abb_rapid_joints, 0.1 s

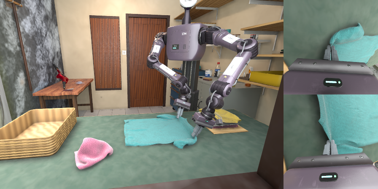R joints 51 -13 -118 70 -42 -60 -70, 349 155 25, 54 9 -83, 67 -65 36, 2. L joints 57 56 -101 71 -30 9 -24, 500 337 26, 23 -31 -92, 73 -57 38, 3. Torso joints 887. Base. Camera 1224 608 453, -71 -66 -27, -68 73 0
T_ROB_R: MoveAbsJ [51.5,-12.7,-118.4,69.6,-41.6,-60.3,-69.7], vmax, fine, tool0;
T_ROB_R: g_MoveTo 2.3;
T_ROB_L: MoveAbsJ [57.3,55.8,-101.4,70.5,-29.8,9.5,-23.8], vmax, fine, tool0;
T_ROB_L: g_MoveTo 2.7;
Set_torso [887.2];
Set_base [0.0,0.0,0.0];

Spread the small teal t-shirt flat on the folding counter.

T_ROB_R: MoveAbsJ [51.7,-12.5,-118.3,69.9,-41.8,-60.2,-69.8], vmax, fine, tool0;
T_ROB_R: g_MoveTo 0.0;
T_ROB_L: MoveAbsJ [57.4,55.9,-101.4,70.7,-29.9,9.4,-23.8], vmax, fine, tool0;
T_ROB_L: g_MoveTo 4.6;
Set_base [0.1,-0.3,0.0];
